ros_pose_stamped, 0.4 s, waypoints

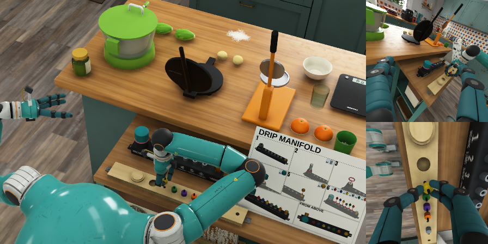R 404 -83 858, 11 0 -99, 99 0 11, 10, tips 0 -14 145, 12 12 145, -12 14 147. L 406 301 1054, 65 -75 -14, -68 -65 33, 126, tips 0 75 145, 12 -74 147, -12 -74 147. Base. Camera -696 -577 2365, 66 26 -71, 40 -92 3
right_pose: {position: {x: 0.4039, y: -0.0832, z: 0.8583}, orientation: {x: 0.705, y: 0.708, z: 0.039, w: 0.036}}
right_gripper: {position: 0.0098}
right_thumb: {thumb_x: 0.0000, thumb_y: -0.0140, thumb_z: 0.1447}
right_index: {index_x: 0.0115, index_y: 0.0123, index_z: 0.1455}
right_middle: {middle_x: -0.0115, middle_y: 0.0136, middle_z: 0.1467}
left_pose: {position: {x: 0.4064, y: 0.3007, z: 1.0538}, orientation: {x: 0.730, y: -0.195, z: 0.542, w: 0.369}}
left_gripper: {position: 0.1261}
left_thumb: {thumb_x: 0.0000, thumb_y: 0.0751, thumb_z: 0.1454}
left_index: {index_x: 0.0115, index_y: -0.0741, index_z: 0.1465}
left_middle: {middle_x: -0.0115, middle_y: -0.0741, middle_z: 0.1465}
base: {forward: 0.0000, left: 0.0000, turn_left: 0.000}

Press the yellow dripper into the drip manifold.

right_pose: {position: {x: 0.4753, y: -0.0733, z: 0.8918}, orientation: {x: 0.705, y: 0.708, z: 0.039, w: 0.036}}
right_gripper: {position: 0.0000}
right_thumb: {thumb_x: 0.0000, thumb_y: 0.0144, thumb_z: 0.1285}
right_index: {index_x: 0.0115, index_y: -0.0084, index_z: 0.1352}
right_middle: {middle_x: -0.0115, middle_y: -0.0110, middle_z: 0.1341}
left_pose: {position: {x: 0.4065, y: 0.3008, z: 1.0536}, orientation: {x: 0.730, y: -0.195, z: 0.541, w: 0.369}}
